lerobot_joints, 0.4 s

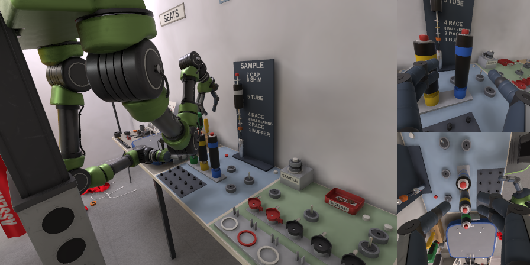R joints -33 39 105 -26 -109 -157, 566 44 369, 0 0 -100, -99 12 0, 42, tips 0 -30 145, 12 29 147, -12 29 147. L joints 15 -24 111 90 -85 -3, 454 107 190, 87 -50 0, -50 -87 -1, 79, tips 0 49 145, 12 -47 147, -12 -48 147. Torso joints 643. Base. Camera -128 -654 624, 62 71 -34, 72 -69 -12
{"right_j1.pos": -33.4, "right_j2.pos": 38.9, "right_j3.pos": 105.5, "right_j4.pos": -26.4, "right_j5.pos": -109.4, "right_j6.pos": -156.5, "right_grip.pos": 34, "right_thumb_x.pos": 0.0, "right_thumb_y.pos": -30.1, "right_thumb_z.pos": 145.4, "right_index_x.pos": 11.5, "right_index_y.pos": 29.4, "right_index_z.pos": 146.8, "right_middle_x.pos": -11.5, "right_middle_y.pos": 29.1, "right_middle_z.pos": 146.6, "left_j1.pos": 15.1, "left_j2.pos": -24.1, "left_j3.pos": 111.2, "left_j4.pos": 89.7, "left_j5.pos": -84.9, "left_j6.pos": -3.1, "left_grip.pos": 63, "left_thumb_x.pos": 0.0, "left_thumb_y.pos": 49.0, "left_thumb_z.pos": 145.5, "left_index_x.pos": 11.5, "left_index_y.pos": -47.1, "left_index_z.pos": 147.0, "left_middle_x.pos": -11.5, "left_middle_y.pos": -48.1, "left_middle_z.pos": 146.6, "t1.pos": 642.6, "forward.pos": 0.0, "left.pos": 0.0, "turn_left.pos": 0.0}

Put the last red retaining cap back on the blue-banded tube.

{"right_j1.pos": -33.4, "right_j2.pos": 39.1, "right_j3.pos": 105.4, "right_j4.pos": -26.5, "right_j5.pos": -109.6, "right_j6.pos": -156.6, "right_grip.pos": 33, "right_thumb_x.pos": 0.0, "right_thumb_y.pos": -30.7, "right_thumb_z.pos": 145.4, "right_index_x.pos": 11.5, "right_index_y.pos": 29.3, "right_index_z.pos": 146.9, "right_middle_x.pos": -11.5, "right_middle_y.pos": 29.2, "right_middle_z.pos": 146.8, "left_j1.pos": 15.5, "left_j2.pos": -24.2, "left_j3.pos": 111.2, "left_j4.pos": 89.8, "left_j5.pos": -85.3, "left_j6.pos": -3.3, "left_grip.pos": 63, "left_thumb_x.pos": 0.0, "left_thumb_y.pos": 49.3, "left_thumb_z.pos": 145.5, "left_index_x.pos": 11.5, "left_index_y.pos": -47.4, "left_index_z.pos": 147.0, "left_middle_x.pos": -11.5, "left_middle_y.pos": -48.2, "left_middle_z.pos": 146.5, "t1.pos": 642.5, "forward.pos": 0.2, "left.pos": -0.1, "turn_left.pos": 0.0}
